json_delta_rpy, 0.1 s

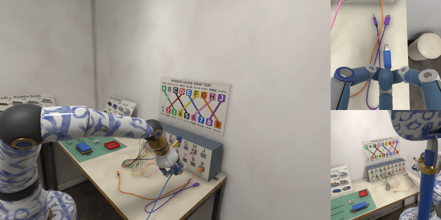R 522 -283 141, 52 -2 -85, -43 -87 -24, 3, tips 0 -5 134, 3 8 134, 12 -7 118. Base. Camera 30 -677 561, 70 67 -24, 70 -71 6

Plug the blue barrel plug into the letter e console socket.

{"arm": {"position": {"x": -6.0, "y": 0.4, "z": 19.5}, "rotation": {"roll": 0.4, "pitch": -2.2, "yaw": -0.6}, "grip": 0.00}}
